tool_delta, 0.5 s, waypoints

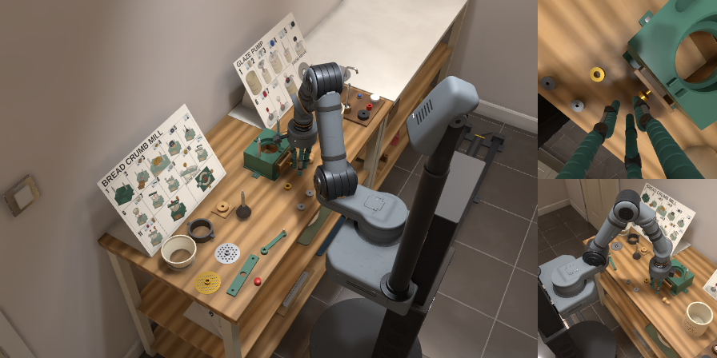R 111 1386 1322, -1 100 -1, -85 0 53, 30. Base. Camera 1423, 0 74 67, 100 0 0

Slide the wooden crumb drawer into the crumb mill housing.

R500510500499500500500 B500500500
